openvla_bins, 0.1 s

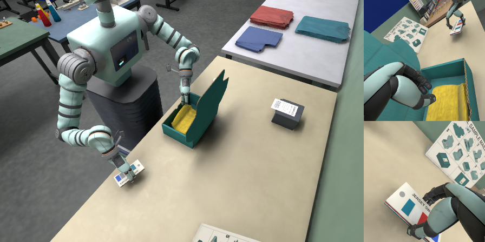R -222 219 782, 4 61 79, 65 58 -49, 50, tips 12 8 105, 18 70 105, 4 71 105. L 7 -93 891, -4 69 72, -11 -72 68, 10, tips 13 -27 104, 18 -50 105, 4 -49 105. Base. Camera 1579, -4 -61 -79

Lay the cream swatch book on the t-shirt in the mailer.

128 128 128 128 128 128 110 128 128 128 128 128 128 128 128 128 127 129 132 131 137 146 5 128 127 128 128 129 128 128 129 128 128 128 128
